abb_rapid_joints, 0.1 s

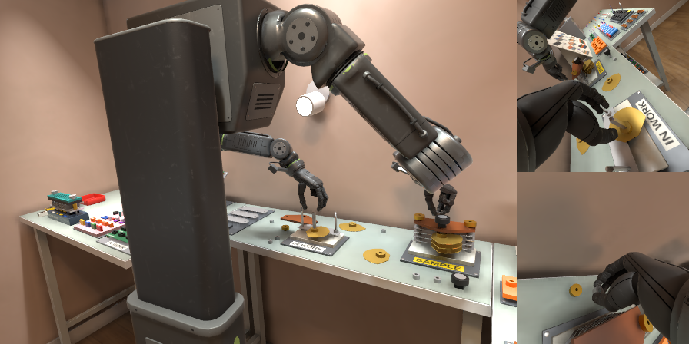R joints 8 41 -18 90 6 -72 72, 488 -429 92, 1 -1 -100, 62 -79 1, 6, tips 12 29 104, 20 48 105, 5 49 105, -8 35 48, -18 34 43. L joints 54 19 -93 92 72 -41 -24, 374 -93 115, -3 -4 -100, 6 100 -4, 34, tips 13 -16 105, 20 -63 106, 5 -62 105, -9 -34 50, -18 -34 45. Torso joints 882. Base. Camera -497 -403 425, 85 48 -20, 47 -88 -8
T_ROB_R: MoveAbsJ [7.6,41.2,-17.7,90.2,5.8,-71.8,72.4], vmax, fine, tool0;
T_ROB_R: g_MoveTo 6.2;
T_ROB_R: Set_thumb [12.4,29.3,103.6];
T_ROB_R: Set_index [19.8,47.5,105.3];
T_ROB_R: Set_middle [5.0,48.7,105.0];
T_ROB_R: Set_ring [-8.1,34.6,47.5];
T_ROB_R: Set_little [-18.0,34.0,43.2];
T_ROB_L: MoveAbsJ [53.9,18.8,-92.5,91.9,71.6,-41.3,-24.2], vmax, fine, tool0;
T_ROB_L: g_MoveTo 33.6;
T_ROB_L: Set_thumb [12.5,-15.9,104.5];
T_ROB_L: Set_index [20.4,-62.5,105.6];
T_ROB_L: Set_middle [5.2,-61.6,105.4];
T_ROB_L: Set_ring [-8.6,-34.1,50.4];
T_ROB_L: Set_little [-18.3,-33.9,45.4];
Set_torso [882.2];
Set_base [0.0,0.0,0.0];

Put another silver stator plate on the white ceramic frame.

T_ROB_R: MoveAbsJ [4.6,43.4,-20.3,105.1,8.3,-76.1,67.5], vmax, fine, tool0;
T_ROB_R: g_MoveTo 0.0;
T_ROB_R: Set_thumb [13.7,40.8,99.4];
T_ROB_R: Set_index [18.9,40.8,103.3];
T_ROB_R: Set_middle [4.6,44.3,102.4];
T_ROB_R: Set_ring [-9.0,35.4,46.7];
T_ROB_R: Set_little [-18.0,34.7,42.4];
T_ROB_L: MoveAbsJ [52.4,28.2,-90.5,100.5,62.6,-40.3,-11.6], vmax, fine, tool0;
T_ROB_L: g_MoveTo 37.5;
T_ROB_L: Set_thumb [12.5,-12.9,104.5];
T_ROB_L: Set_index [20.4,-65.5,105.6];
T_ROB_L: Set_middle [5.2,-65.6,105.4];
T_ROB_L: Set_ring [-8.7,-33.5,53.9];
T_ROB_L: Set_little [-18.3,-33.9,48.4];
